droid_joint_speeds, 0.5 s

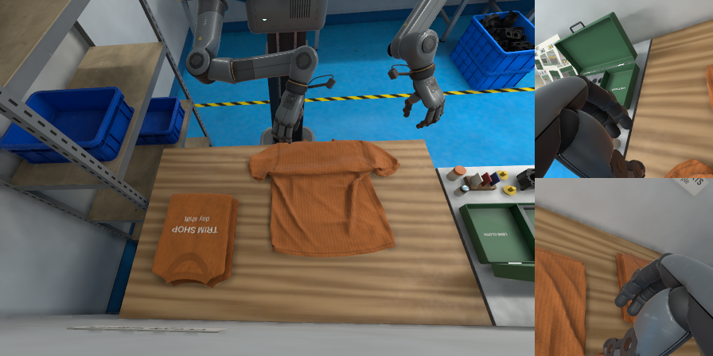R joints 56 25 -66 109 26 -112 106, 526 17 320, 0 0 -100, 87 -49 0, 38, tips 17 20 123, 26 74 125, 6 74 125, -15 74 121. L joints 59 111 -89 135 41 -57 103, 472 421 318, -1 -1 -100, -77 -64 1, 38, tips 17 -19 124, 26 -73 125, 6 -74 125, -15 -74 121. Torso joints 793. Base. Camera 1041 9 957, -48 -9 -87, -4 100 -8

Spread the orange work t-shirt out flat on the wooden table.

[0.00, 0.00, 0.00, 0.02, 0.00, -0.01, 0.01, 0.61, 0.000, 0.000, 0.000, 0.000, 0.000, 0.000, 0.000, 0.000, 0.000, 0.000, 0.000, 0.000, 0.00, 0.02, 0.00, 0.02, -0.01, 0.00, 0.01, 0.61, 0.000, 0.000, 0.000, 0.000, 0.000, 0.000, 0.000, 0.000, 0.000, 0.000, 0.000, 0.000, 0.000, 0.284, -0.005, -0.081]
